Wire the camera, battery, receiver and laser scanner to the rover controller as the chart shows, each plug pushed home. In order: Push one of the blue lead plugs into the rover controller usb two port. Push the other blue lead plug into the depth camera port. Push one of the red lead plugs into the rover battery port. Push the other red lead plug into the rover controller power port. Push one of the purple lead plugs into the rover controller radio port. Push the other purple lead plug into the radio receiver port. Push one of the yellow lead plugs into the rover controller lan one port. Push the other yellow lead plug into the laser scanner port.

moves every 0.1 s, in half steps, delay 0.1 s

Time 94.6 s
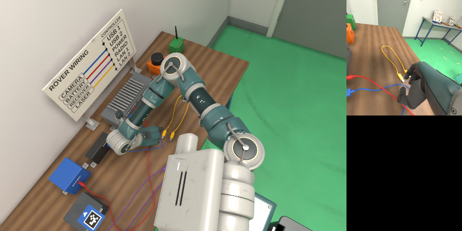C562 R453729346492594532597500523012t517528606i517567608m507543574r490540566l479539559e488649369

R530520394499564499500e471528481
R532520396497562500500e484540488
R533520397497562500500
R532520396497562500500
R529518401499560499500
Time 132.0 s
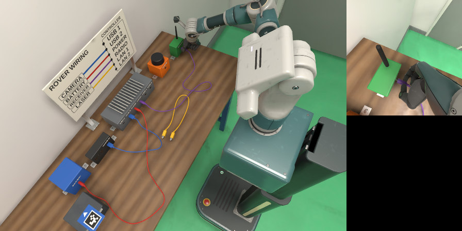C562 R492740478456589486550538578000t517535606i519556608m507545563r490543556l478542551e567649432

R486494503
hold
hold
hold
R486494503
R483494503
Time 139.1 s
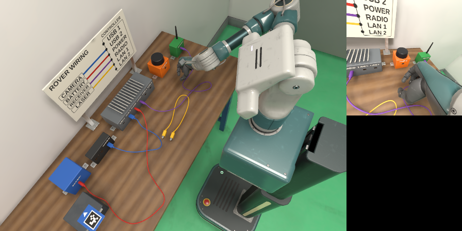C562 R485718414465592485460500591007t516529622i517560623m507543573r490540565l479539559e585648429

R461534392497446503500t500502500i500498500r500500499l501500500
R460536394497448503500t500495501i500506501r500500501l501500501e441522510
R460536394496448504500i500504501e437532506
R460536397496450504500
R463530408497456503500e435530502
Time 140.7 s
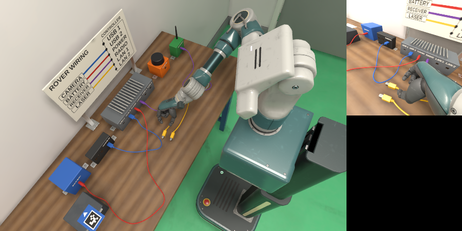C562 R467735364486589457405500532015t515525624i515568626m507543574r490540566l479539560e554662431

R488532469
R494528480
R497524492500500500500
R500522494e508528494
R500520497e517532494
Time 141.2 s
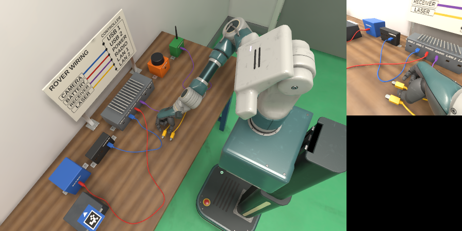C562 R464743358486589457405500532015t515525624i515568626m507544574r490540566l479539560e548670428

R501514499e513522495
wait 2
Rt499500500i499500500
Rt499503500i499497500
Rt500505500i500495500
R501504499i500494500
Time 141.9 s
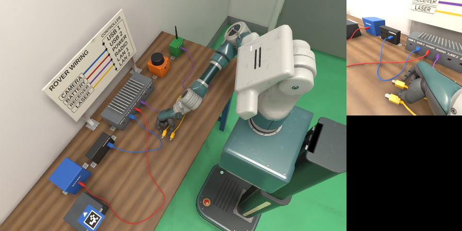C562 R464745358486589457405500532015t515525624i515568626m507543574r490540566l479539560e550674427

Rt500504500i501493500
Rt499504500i500493499
Ri501492499
Rt499504500i500493500
Rt499500500i500499500
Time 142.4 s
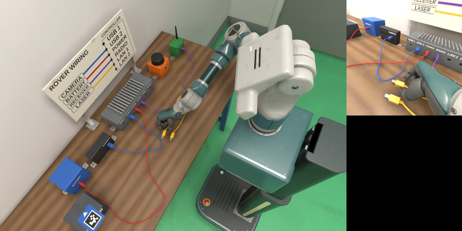C562 R464745359485589457405500532004t516532624i516559626m507543574r490540566l479539560e550674427

Rt500505498i501495497r500500499l500500499
Rt500511496i502490495m500500497r500500497l500500497
Rt500514495i502487495
Rm500500497r500500497l501500497
Rt500513496m500500497r500500497
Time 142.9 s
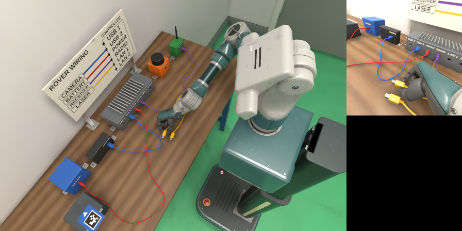C562 R465745359486589457405500532002t516533624i516557625m507544572r490540564l479539557e550674427

Rm500500497r500500497l501501498
Rm500500497r500500497l500500498
R500500497t500514496i502487495m500500497r500500497l500500498
R500490497t500515495i502486494m500500497l500500498
R501476496t501516495m500500497r500501498l500501498
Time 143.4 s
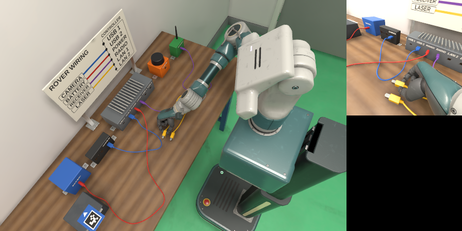C562 R464745359486589457405500532002t516533624i516557625m507544567r491540559l479539554e550674427

R501458499499502499500t501511497i502490497m500500497
R502448504497506494500t501506499i501495499m500501498r499501499l500501499
R498458517491520486500r499501499l500501499
R494474533484534476500i501493498
R491486541478542468500r500502499
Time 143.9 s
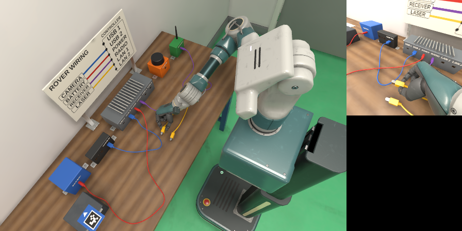C562 R464736360487588455408506538003t516533624i516558625m507545563r490541557l479541552e550668429

R492488544476544467500
R492490544475544468500t501508498e492470503
R493490543474544470500t501507498e499476504
R494490544471544473500
R494490544470544477500t500506498
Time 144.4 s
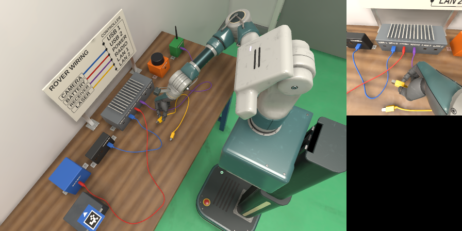C562 R462733371490581442433538564003t516533624i516558625m507545563r490543556l478541551e549661430

R496490545468544478500
R496492543465544481500
R497492541463542484500
R499492542463544487500
R499494542462544491500
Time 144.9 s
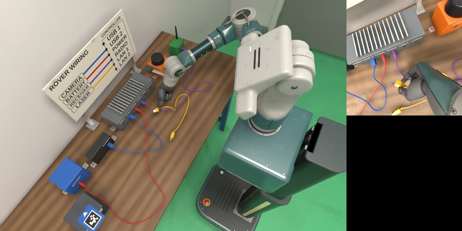C562 R460729384475561425475571566003t516533624i516558625m507545563r490543556l478541551e554661431

R499494542460544496500
R498494540460544498500
R498496537462544500500
R498506531462544503500
R497516524461544507500e530518495
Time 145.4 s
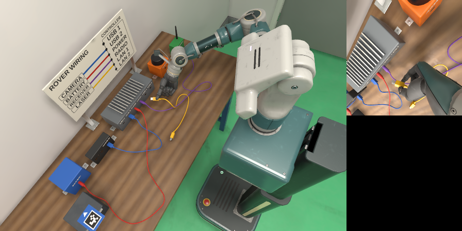C562 R459727395445535424502592540003t516533624i516558625m507545563r490543556l478541551e564663431

R495528514461546510500e525522493
R493538507464544513500t502507498
R493536502472536512500t502509498i501491497
R494526500480526509500t502511497i502489496
R497512497490514505500t501509498i501491497
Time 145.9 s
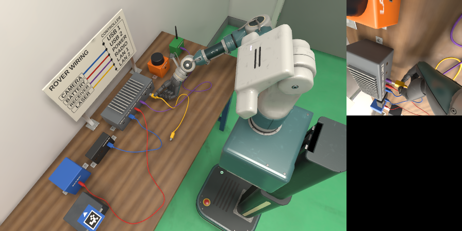C562 R456734400417506444503600506003t516533624i516558625m507545563r490543556l478541551e569670429

Rt501506498i501494498
R501498496500500500500
Rt500506498
Ri501493498
R500500497
